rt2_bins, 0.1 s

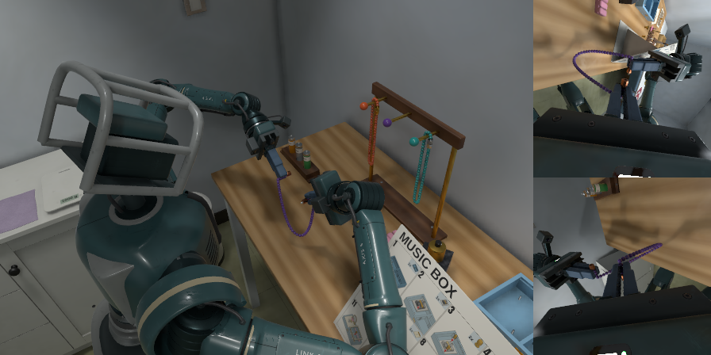R 399 -7 1004, -11 79 -60, 8 -60 -80, 6. L 367 83 1032, 0 -86 -51, 0 -51 86, 6. Base. Camera 60 -622 1690, 27 71 -65, 89 -44 -11

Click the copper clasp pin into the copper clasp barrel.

0 130 134 132 134 128 122 255 124 117 126 128 128 128 247 128 128 128
